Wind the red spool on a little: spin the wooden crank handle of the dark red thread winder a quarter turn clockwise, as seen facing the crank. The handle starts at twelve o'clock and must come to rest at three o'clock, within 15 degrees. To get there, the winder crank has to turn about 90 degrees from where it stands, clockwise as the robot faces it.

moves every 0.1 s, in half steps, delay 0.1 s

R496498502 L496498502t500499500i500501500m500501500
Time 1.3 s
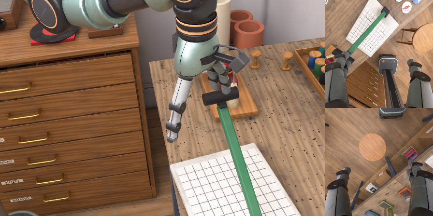C540 R435614289500600500560500580126t500425646i512574647m488574647e374583334 L506615385500600500440500420126t500575645i512426647m488426647e445583430

L501498506498500496500t500491500i500509500m500509500
L507496513493498491500t500488500i500512500m500512500
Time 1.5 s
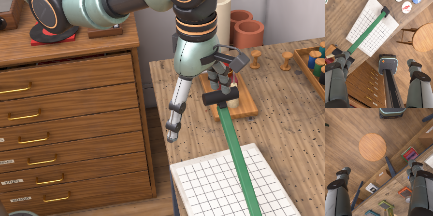C540 R435615289500600500560500580126t500425646i512574647m488574647e374583334 L506615385500600500440500420126t500574646i512427647m488427647e445583430

L514494525487496485500t500489500i500511500m500511500
L515492537482494480500t500491500i500511500m500511500
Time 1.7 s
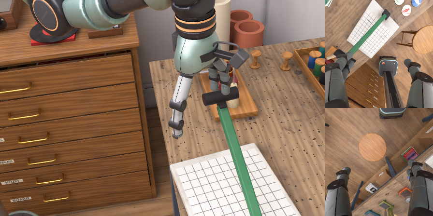C540 R435615289500600500560500580126t500425646i512574647m488574647e374583334 L507615386504600497441500419113t500566646i512436647m488436647e445585431

L515490553480492474500t500493500i500511500m500511500
L508490568479488472500t500494500i500511500m500511500
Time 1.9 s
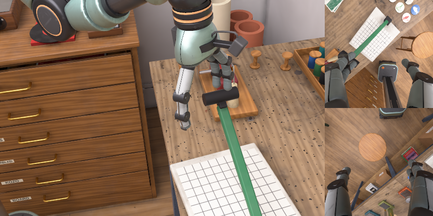C540 R435615289500600500560500580126t500425646i512574647m488574647e374583334 L509614390512599491443499418103t500561646i512441647m488441647e444590435

L500496584479486472500t500494500i500511500m500511500
L487502598481484472500t500494500i500511500m500511500
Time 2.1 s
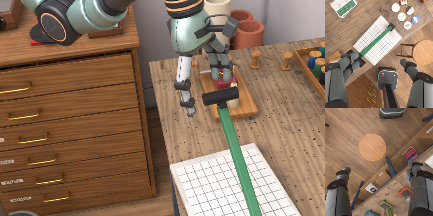C540 R435615289500600500560500580126t500425646i512574647m488574647e374583334 L510613397523596484447499415092t500557646i512448647m488448647e442598443

L477510602486482475500t500493500i500511500m500511500
L469518603490480481500t500492500i500511500m500511500
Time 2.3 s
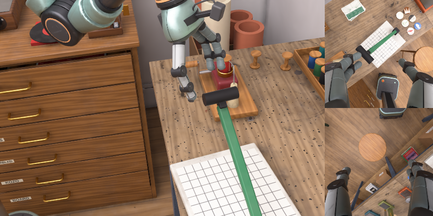C540 R435614290500600500560500580126t500425646i512574647m488574647e374583334 L509614407534592480452498413082t500554646i512454647m488454647e439605455

L465528604497480486500t500491500i500512500m500512500
L465536600499480490500t500491500i500510500m500510500
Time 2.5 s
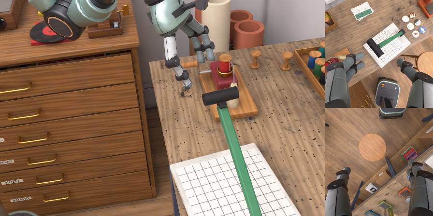C540 R435614290500600500560500580126t500425646i512574647m488574647e374583334 L506616418541589480458499409071t500549646i512460647m488460647e436610470

L464542596503480494500t500491500i500505500m500505500
R498498500 L466544593506480495500t500491500i500504500m500504500
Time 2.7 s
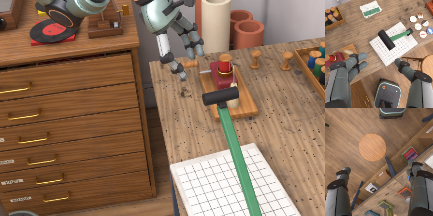C540 R435614290500600500560500580126t500425646i512574647m488574647e374583334 L503620428546587483465500406060t500544646i512467647m488467647e432612485

L470548593506478497500t500497500i500501500m500501500
L476552595508478499500t500493499i500508499m500508499
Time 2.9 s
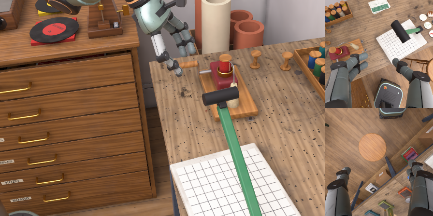C540 R435614290500600500560500580126t500425646i512574647m488574647e375583334 L500625438548587488472503404054t500539646i512468647m488468647e429610499

L481554596508476501500t500496500i500501500m500501500
L485554596510476501500t500495500
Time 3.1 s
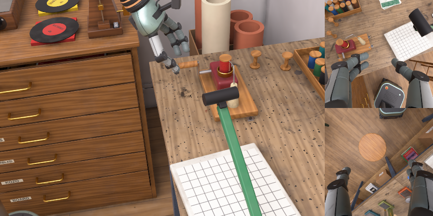C540 R435614290500600500560500580126t500425646i512574647m488574647e375583334 L498631448549587495480506402049t500536646i512471647m488471647e427604512

L488552593510476499500t500497500
L495554597510476499500
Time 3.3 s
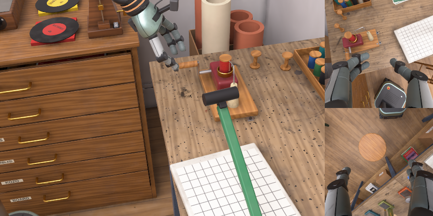C540 R435614290500600500560500580126t500425646i512574647m488574647e375583334 L497635455549587500486508401046t500534646i512471647m488471647e426597521

L499552595510478501500
L501552596510478501500
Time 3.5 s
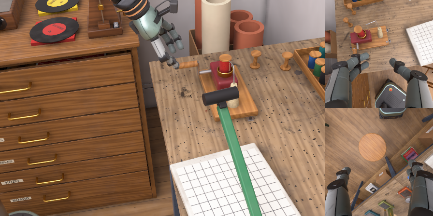C540 R435614290500600500560500580126t500425646i512574647m488574647e375583334 L496642468549587509496512401046t500533646i512470647m488470647e425589529

L498550591510478501500
L497546581508480501500
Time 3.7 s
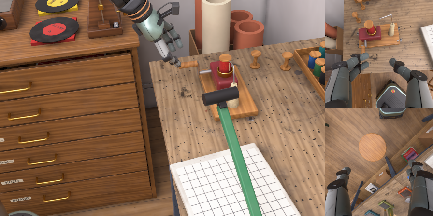C540 R435614290500600500560500580126t500425646i512574647m488574647e375583334 L497648478547587516504516401046t500533646i512470647m488470647e426583533

L496536563506484501500
L494526547504488502500
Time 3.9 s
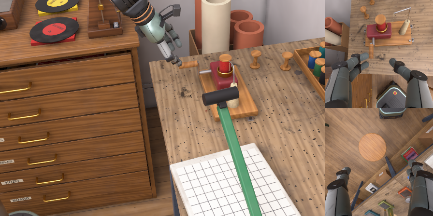C540 R435614290500600500560500580126t500425646i512574647m488574647e375583334 L496653485546587521511518402046t500533646i512470647m488470647e426579535

L494514527
L495504511
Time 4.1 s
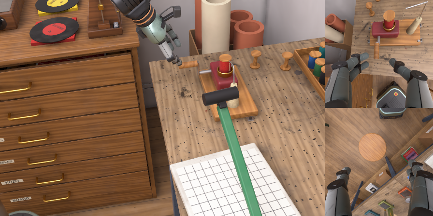C540 R435614290500600500560500580126t500425646i512574647m488574647e375583334 L496655490544587524514519403046t500533646i512470647m488470647e425578536

L496498502
hold
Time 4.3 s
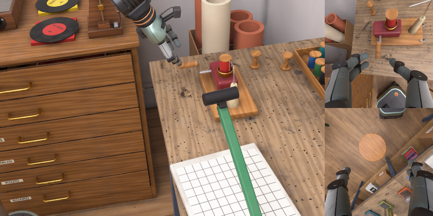C540 R435614290500600500560500580126t500425646i512574647m488574647e375583334 L496656490544587524514519403046t500533646i512470647m488470647e425578536

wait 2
L496496500500498500500
L494494501
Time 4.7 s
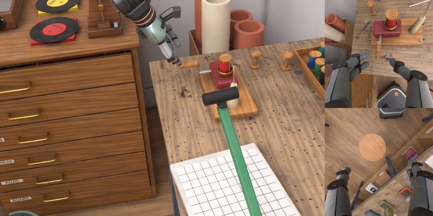C540 R435614290500600500560500580126t500425646i512574647m488574647e375583334 L496656490544587524514519403046t500533646i512470647m488470647e425578536

L494494501
hold
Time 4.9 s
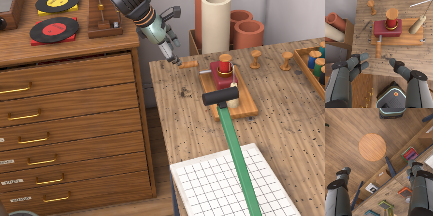C540 R435614290500600500560500580126t500425646i512574647m488574647e375583334 L496656490544587524515519403046t500533646i512470647m488470647e425578536

hold
L504508504t500496500i500504500m500504500
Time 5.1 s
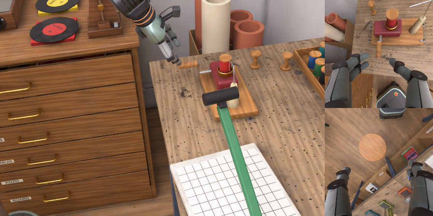C540 R435614290500600500560500580126t500425646i512574647m488574647e375583334 L496655490544587524515519403046t500533646i512470647m488470647e425577536

L511522509t500495500i500506500m500506500
L519534512500502500500t500495500
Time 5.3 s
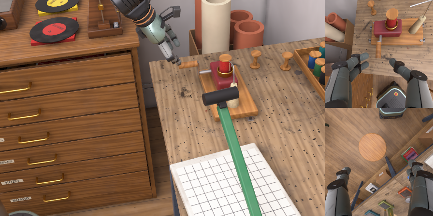C540 R435614290500600500560500580126t500425646i512574647m488574647e375583334 L496656490544587524515520403045t500532646i512470647m488470647e425578536

L521538512t500495500i500506500m500506500
L519536512t500495500
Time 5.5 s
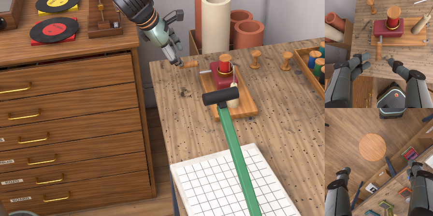C540 R435614290500600500560500580126t500425646i512574647m488574647e375583334 L498660492544587524514519403037t500528646i512474647m488474647e422584534

L515532509t500494499i500505499m500505499
L511522507t500497500i500504500m500504500
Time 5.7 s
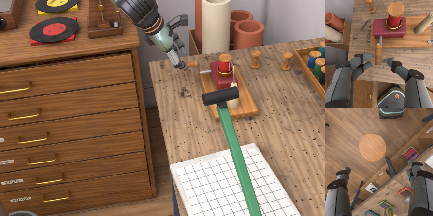C540 R435614290500600500560500580126t500425646i512574647m488574647e375583334 L501664493544587524514519403032t500526646i512477647m488477647e420589532

L506514503t500495500i500505500m500505500
Lt500496500i500505500m500505500
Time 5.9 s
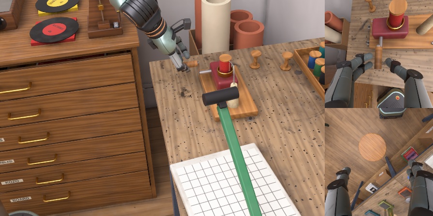C540 R435614290500600500560500580126t500425646i512574647m488574647e375583334 L502667494544587524514520403028t500523645i512478647m488478647e419592530

Lt500495500
Lt500494498i500505498m500505498
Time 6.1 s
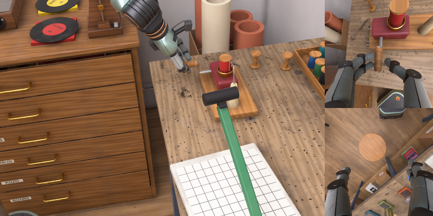C540 R435614290500600500560500580126t500425646i512574647m488574647e375583334 L503668494544587524514520403022t500520645i512482647m488482647e419593529

L496498500t500486494i500511496m500512496
Lt500481491i500515494m500516494
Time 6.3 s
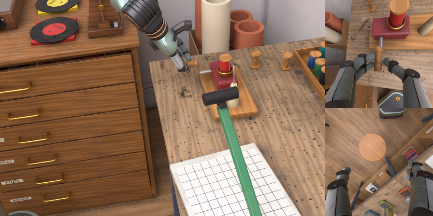C540 R435614290500600500560500580126t500425646i512574647m488574647e375583334 L503668494544587524514520403017t500518645i512484646m488483647e419593530

L499496494t500488495i500510497m500512496
L501494488502500500500t500491497i500507498m500510497
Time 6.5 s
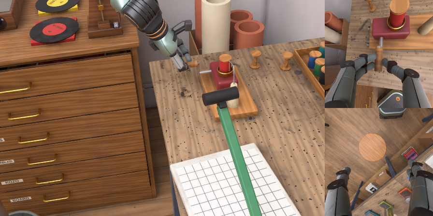C540 R435614290500600500560500580126t500425646i512574647m488574647e375583334 L503668494544587524514520403011t500514643i512488645m488485646e419593529

L502494480t500496499i500502500m500507498
L502496474
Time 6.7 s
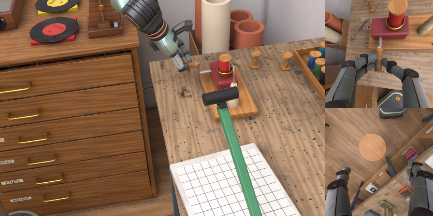C540 R435614290500600500560500580126t500425646i512574647m488574647e375583334 L503668493544587524514520403010t500514643i512489645m488485646e419595528

L503500470
L501506472500498500500t500497499i500502500
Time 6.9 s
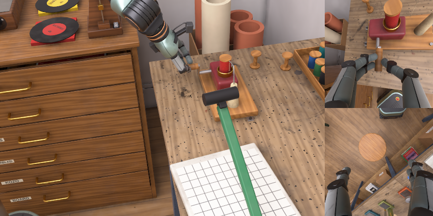C540 R435614290500600500560500580126t500425646i512574647m488574647e375583334 L503668491544586524514520403009t500513643i512490645m488485646e418598526

L500510474t500500501i500500501m500503499
L500512478t500503502i500498501m500499501
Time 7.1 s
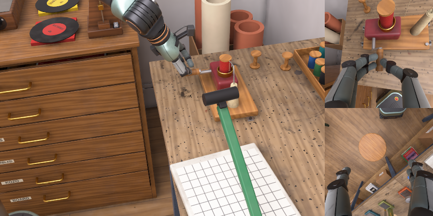C540 R435614290500600500560500580126t500425646i512574647m488574647e375583334 L504668487544587525514520403004t500511643i512490645m488489645e418602522

L499516484t500506503i500494502m500493503
L497518490m500493502
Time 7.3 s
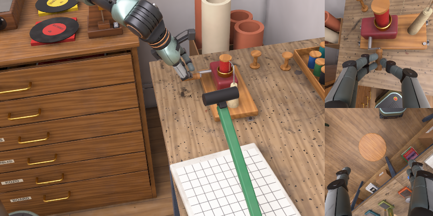C540 R435614290500600500560500580126t500425646i512574647m488574647e375583334 L504670485544587525515521403005t500512644i512490645m488489645e417605519

L498516496
L498512500m500496500
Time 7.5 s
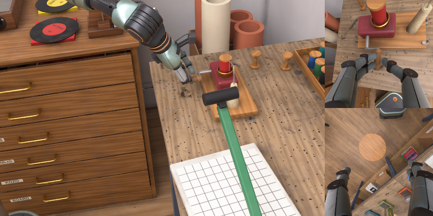C540 R435614290500600500560500580126t500425646i512574647m488574647e375583334 L504672484544586525515521403012t500515645i512486646m488485647e416607517

Lm500498500
hold
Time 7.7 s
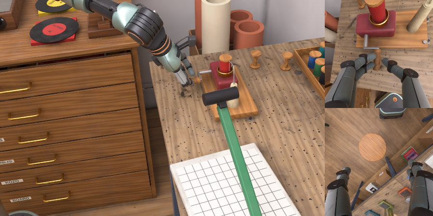C540 R435614290500600500560500580126t500425646i512574647m488574647e375583334 L504673484544587525515520403015t500516646i512485647m488482647e416608516

Lm500501500
Lm500503500
Lt500504500i500495500m500499500
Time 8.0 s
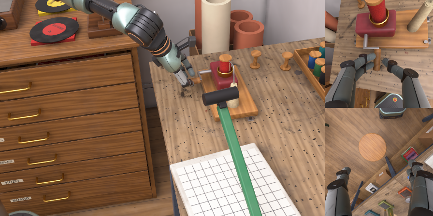C540 R435614290500600500560500580126t500425646i512574647m488574647e375583334 L504674484544586525515520403016t500516646i512485647m488482647e416608516

L496496498t500513500i500487500m500489500
L494492497t500521500i500479500m500478499
L489480495t500519500i500481500
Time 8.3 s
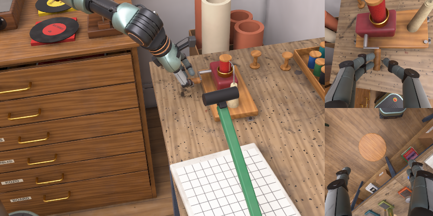C540 R435614290500600500560500580126t500425646i512574647m488574647e375583334 L504674484544586525515520403022t500520646i512481647m488480647e415608516

L483468493m500488499
L475452488
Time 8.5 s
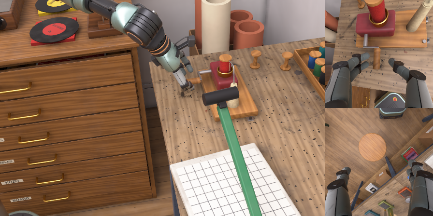C540 R435614290500600500560500580126t500425646i512574647m488574647e375583334 L504672483544586525515520403050t500534646i512468647m488466647e415607516

L468440485
L466436483
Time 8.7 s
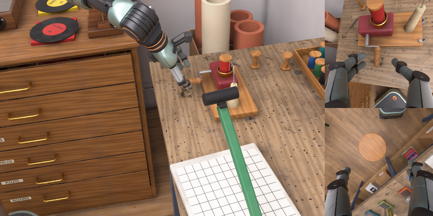C540 R435614290500600500560500580126t500425646i512574647m488574647e375583334 L502669483544586525515520403058t500538646i512464647m488462646e416605519

L468438483
L475452486
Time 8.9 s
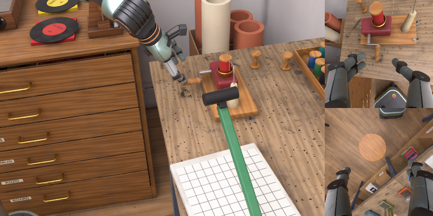C540 R435614290500600500560500580126t500425646i512574647m488574647e375583334 L498661480544586525515520403060t500539646i512462647m488462646e416602522

L481466492
L488482497
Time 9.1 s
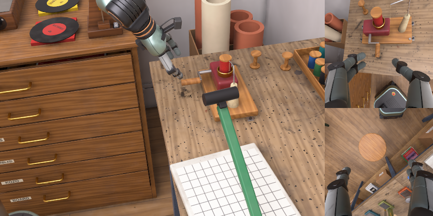C540 R435614290500600500560500580126t500425646i512574647m488574647e375583334 L496657479544586525515520403060t500539646i512462647m488462646e417600524

hold
hold
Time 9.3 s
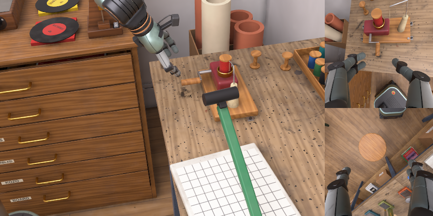C540 R435614290500600500560500580126t500425646i512574647m488574647e375583334 L495654478544586525515520403060t500539646i512462647m488462646e418599525

L498498500
hold
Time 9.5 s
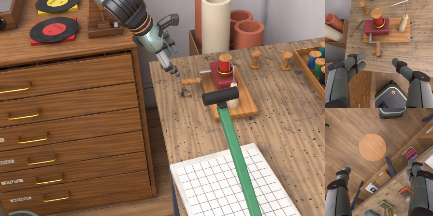C540 R435614290500600500560500580126t500425646i512574647m488574647e375583334 L494654478544586525515520403060t500539646i512462647m488462646e418598525

hold
L498498500
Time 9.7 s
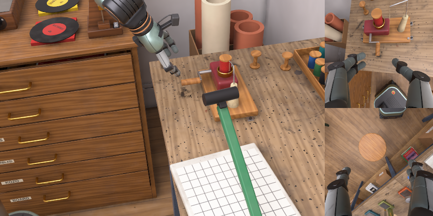C540 R435614290500600500560500580126t500425646i512574647m488574647e375583334 L495654478544586525515520403060t500539646i512462647m488462646e418599525

hold
hold
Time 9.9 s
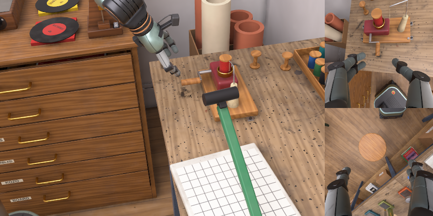C540 R435614290500600500560500580126t500425646i512574647m488574647e375583334 L495654478544586525515520403060t500539646i512462647m488462646e418599525

hold
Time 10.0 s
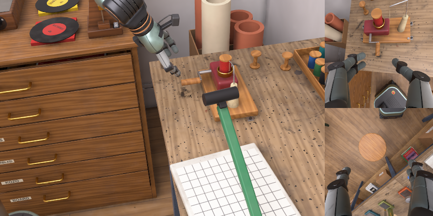C540 R435614290500600500560500580126t500425646i512574647m488574647e375583334 L495654478544586525515520403060t500539646i512462647m488462646e418599525

hold
hold
hold
L498498500
done
